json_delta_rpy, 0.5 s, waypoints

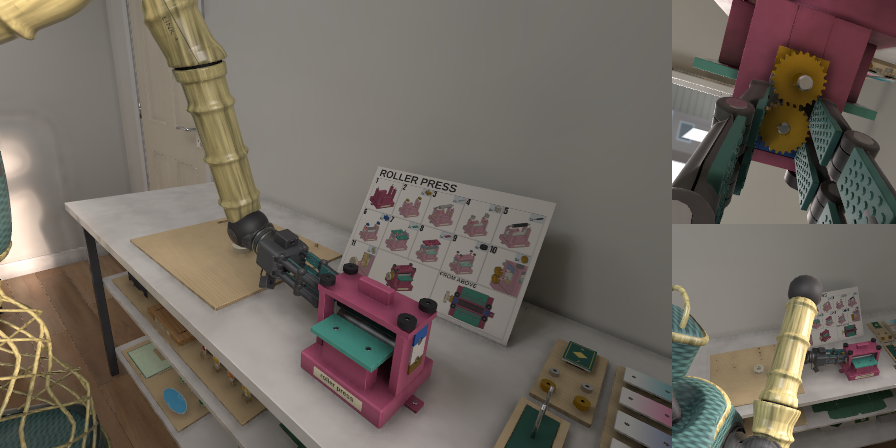R 796 -328 116, 49 -85 -18, 86 50 -1, 29. Base. Camera 634 -856 442, 30 89 -35, 95 -29 7

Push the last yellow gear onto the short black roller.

{"arm": {"position": {"x": 0.9, "y": -1.7, "z": -0.3}, "rotation": {"roll": 0.1, "pitch": 0.0, "yaw": 0.1}, "grip": 0.40}, "base": {"forward": -0.1, "left": 0.0, "turn_left": 0.0}}
